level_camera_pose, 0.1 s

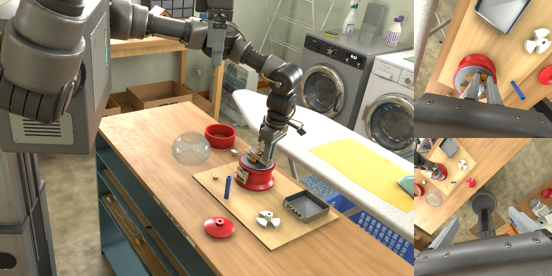R 35 248 824, 0 100 0, 7 0 -100, 110. L 263 695 1148, -4 100 3, -60 0 -80, 16. Base. Camera 828, 4 49 87, 100 -8 0
R509562456500600500507500400110 L566674537496600503440500420016 B500500500

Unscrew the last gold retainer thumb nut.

L566674537495600501476500403026
